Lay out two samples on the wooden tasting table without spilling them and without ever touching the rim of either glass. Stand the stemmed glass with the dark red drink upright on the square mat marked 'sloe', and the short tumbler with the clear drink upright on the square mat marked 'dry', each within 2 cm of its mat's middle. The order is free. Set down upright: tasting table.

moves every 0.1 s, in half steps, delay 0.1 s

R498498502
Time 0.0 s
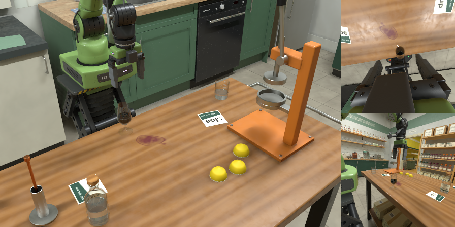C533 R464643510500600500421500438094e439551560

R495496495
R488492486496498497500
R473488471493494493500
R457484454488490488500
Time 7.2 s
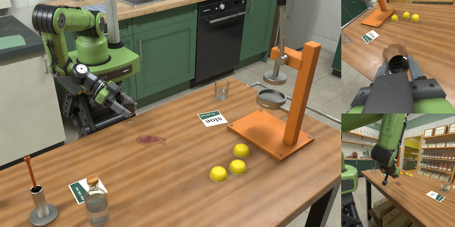C533 R466677515581553476472500404053e404592520

R549498498500504500500
R569496500500506500500
R585496501500506500500e596500498
R599496505498506500500e611498505
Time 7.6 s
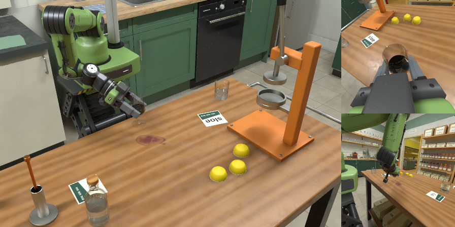C533 R478677515581553474469501405053e418592519

R604496510498508500500e615492516
R605496516500508500500e617486530
R604496522500508500500
R601496528500508502500
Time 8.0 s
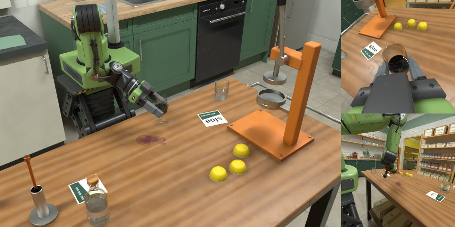C533 R500677516579553470464500407053e443590525

R600496534500508502500
R597494537498508500500
R594494543498508500500
R589494548500508500500
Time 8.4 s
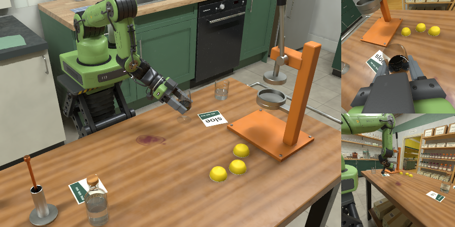C533 R522677524578553466460500408053e467584543

R585492549500508500500
R573496547498508500500
R562500543498508500500
R543516532
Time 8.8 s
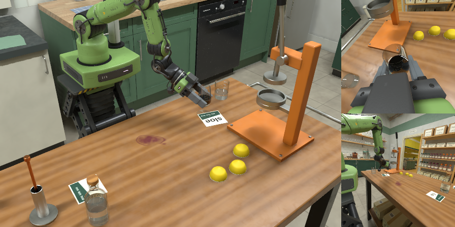C533 R540677534576553463456500410053e481583564

R529530521500504500500
R512538510
R503534505
R498524502
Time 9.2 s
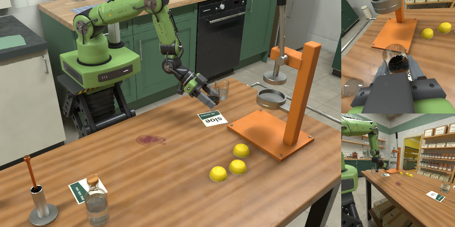C533 R546684538575553461454501411053e486591567

R496514501
hold
hold
R498498500500502502500
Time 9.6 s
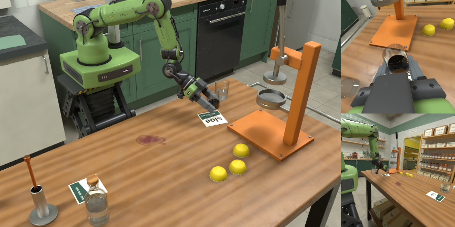C533 R546687538576553461454500411053e487593567

hold
R496498499500500500500
hold
hold
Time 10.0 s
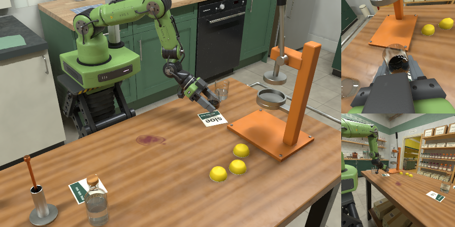C533 R546687538575553461453500412053e487593567

hold
hold
hold
R498498500500500500540
